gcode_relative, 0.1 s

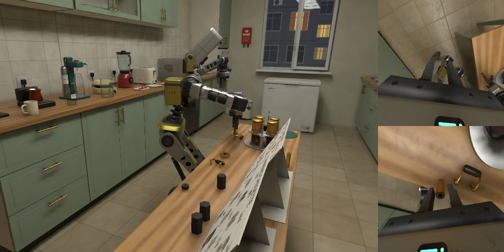R 350 -9 58, 0 0 -100, 26 -97 0, 33. L 268 389 273, 0 0 -100, 57 -82 0, 30. Base. Camera 166 -1697 557, -8 96 -29, 100 8 1

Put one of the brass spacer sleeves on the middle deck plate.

T1 G91 G1 X0.0 Y0.0 Z0.0 A0.0 B0.0 C0.0 S0.0
